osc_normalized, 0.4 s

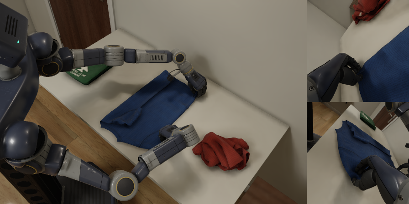R 536 -31 815, 0 0 -100, -41 91 0, 20, tips 15 28 124, 21 64 125, 4 63 125, -13 61 122, -28 62 109. L 738 250 817, 16 13 -98, -68 74 -1, 10, tips 15 -35 125, 21 -63 126, 4 -58 125, -13 -58 122, -28 -59 109. Base. Camera 389 -673 1897, 9 63 -77, 99 -13 0

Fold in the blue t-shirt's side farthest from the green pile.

[-0.011, 0.026, 0.000, 0.000, 0.000, 0.000, 0.84, -0.001, 0.029, 0.001, 0.000, -0.030, 0.000, 0.000, -0.031, 0.000, 0.000, -0.039, 0.001, 0.004, -0.039, 0.000, -0.011, 0.023, -0.001, 0.000, 0.000, 0.000, 1.00, 0.000, -0.040, 0.001, -0.001, 0.036, -0.004, 0.000, 0.038, 0.001, 0.000, 0.039, 0.001, 0.003, 0.048, 0.001, 0.000, 0.000, 0.000]
